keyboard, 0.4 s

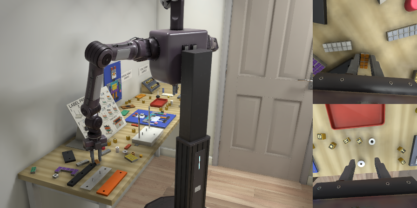R 152 654 2099, 0 100 0, 37 0 93, 47. L -301 747 1240, 0 100 -1, 86 0 52, 25. Base. Camera 766, 0 34 94, 100 -1 0

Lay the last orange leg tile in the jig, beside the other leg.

L> x14
